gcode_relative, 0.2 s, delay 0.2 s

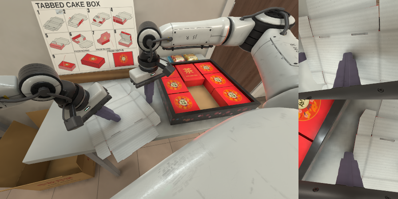R 417 -214 26, 0 -1 -100, -4 100 -1, 0. L 410 -58 16, 3 -42 -90, -5 90 -43, 0. Base. Head -32 48. Camera 136 -42 395, 57 -35 -74, -53 -85 0

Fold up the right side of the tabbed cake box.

T1 G91 G1 X-0.5 Y4.7 Z4.9 A1.4 B0.0 C-0.1 S0.0
